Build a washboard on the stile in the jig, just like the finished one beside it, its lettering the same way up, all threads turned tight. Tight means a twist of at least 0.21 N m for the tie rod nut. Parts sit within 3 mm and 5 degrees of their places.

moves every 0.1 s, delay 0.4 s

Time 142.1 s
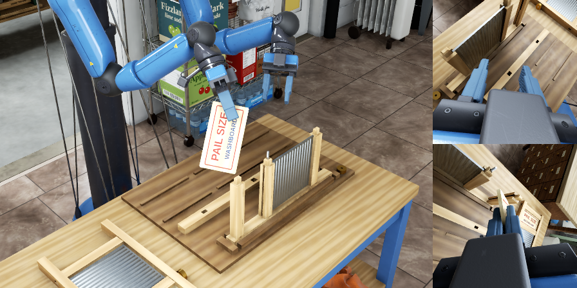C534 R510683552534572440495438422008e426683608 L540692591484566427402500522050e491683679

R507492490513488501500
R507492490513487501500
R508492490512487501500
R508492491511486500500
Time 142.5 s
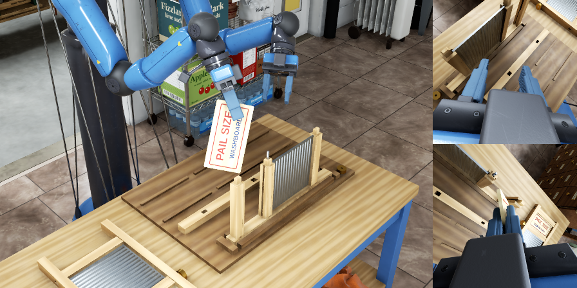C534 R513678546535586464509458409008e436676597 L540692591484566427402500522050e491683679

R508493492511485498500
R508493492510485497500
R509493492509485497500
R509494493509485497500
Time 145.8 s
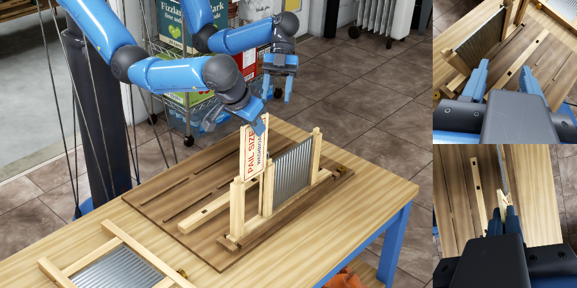C534 R524679534538585537570500428008e447650566 L540692591484566427402500522050e491683679

R500538500
R500540500500500500500
R499540500
R499539500
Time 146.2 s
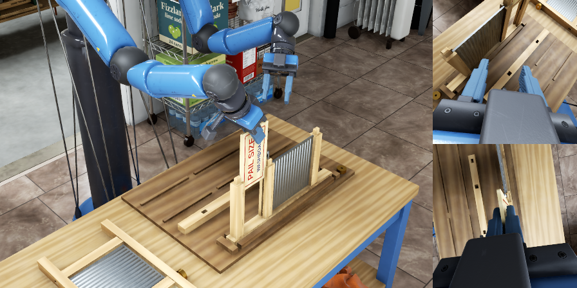C534 R524686534538585537570500428008e446652567 L540692591484566427402500522050e491683679

R499535500
R500529500
R500522500
R500516500
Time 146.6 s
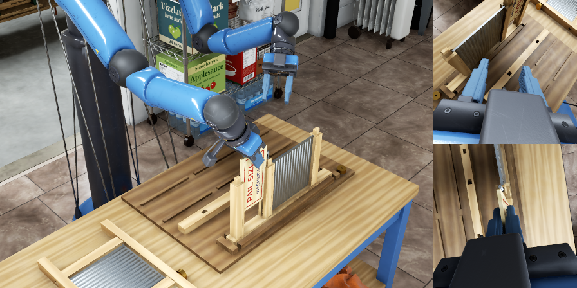C534 R524704534538584538570500429008e445654568 L540692591484566427402500522050e491683679

R500509500
R500504500
hold
hold
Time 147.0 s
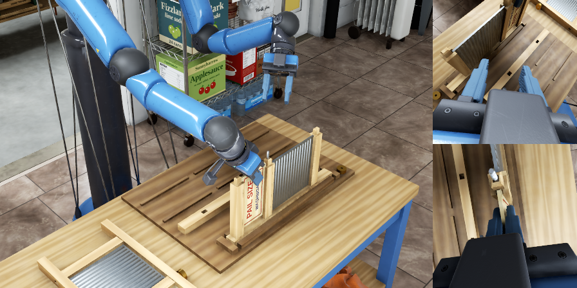C534 R524717534538584538570500429008e446653567 L540692591484566427402500522050e491683679

hold
R500501500500499500516
hold
hold
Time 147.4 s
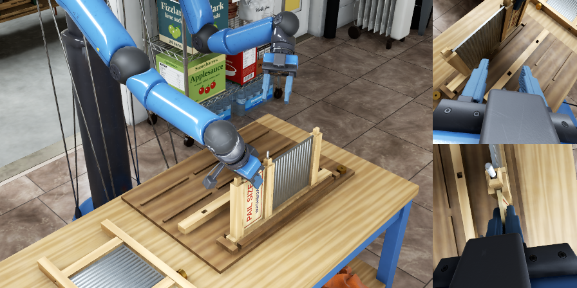C534 R524718534538584537570500428008e446652567 L540692591484566427402500522050e491683679

hold
hold
hold
hold
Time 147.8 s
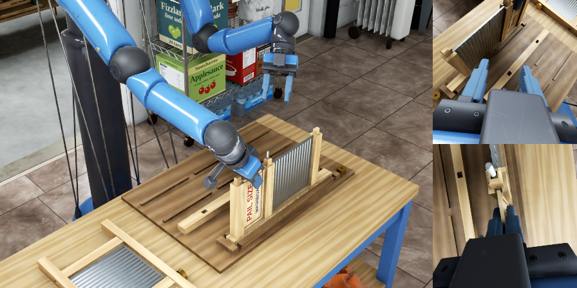C534 R524718534538584538570500429008e446651567 L540692591484566427402500522050e491683679

L500499500
hold
hold
hold
R499494501
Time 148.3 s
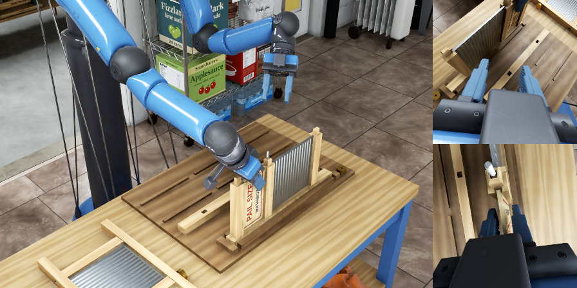C534 R524719534538584538570500429024e446651567 L540692591484566427402500522050e491683679

R499488501
R500479501
R500471503501501499500
R497466507502501497500
R493465511502501496500
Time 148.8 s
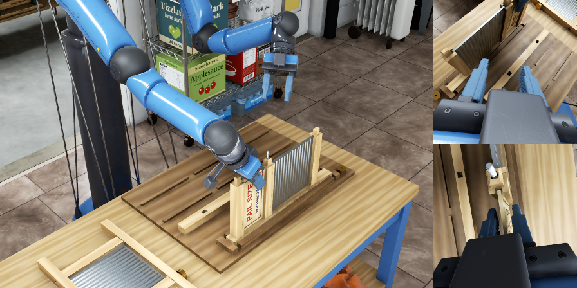C534 R524718534538584538571500429024e446652567 L540692591484566427402500522050e491683679

R484472517502501497500
R476481523
R472490525500500501500
R473495524499499503500
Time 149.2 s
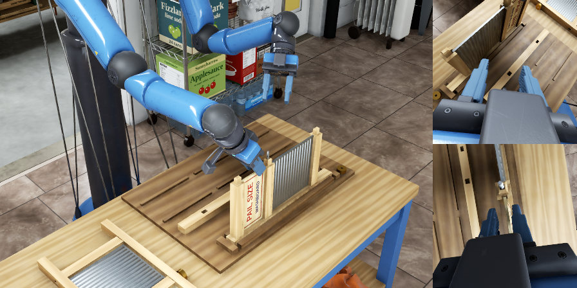C534 R524706535540583538570499428024e443657569 L540692591484566427402500522050e491683679

R480498518499498504500
R488499511499498503500
R495499505500499502500
hold
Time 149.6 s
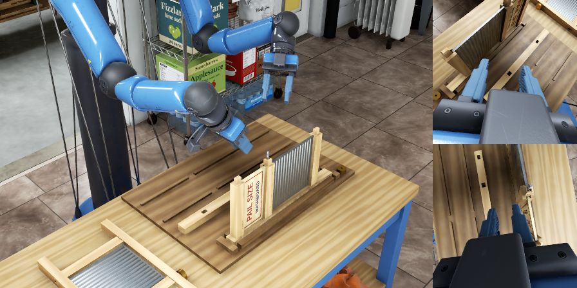C534 R514697544542582538569498427024e435668577 L540692591484566427402500522050e491683679

hold
hold
B500501498
B502507489
